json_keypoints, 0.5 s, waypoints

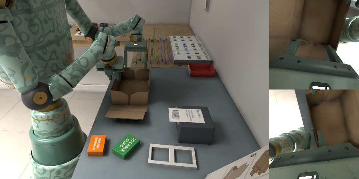R 325 34 92, 3 47 -88, 100 -4 2, 24. L 407 185 83, 0 -35 -94, -100 1 0, 89. Base. Camera 506 -801 518, -9 86 -50, 100 10 -2
{"right": {"points": [320.8, -22.6, 197.9, 302.8, 35.0, 91.9, 346.5, 33.3, 92.6]}, "left": {"points": [407.6, 226.3, 195.7, 352.6, 185.4, 83.2, 461.5, 184.2, 83.1]}, "base": [0.0, 0.0, 0.000]}

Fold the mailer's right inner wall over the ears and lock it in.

{"right": {"points": [339.1, -126.1, 227.6, 334.3, -67.0, 122.8, 351.8, -76.6, 118.6]}, "left": {"points": [406.6, 224.7, 186.6, 350.6, 184.6, 74.1, 460.3, 183.1, 73.5]}, "base": [-0.2, 0.0, 0.000]}
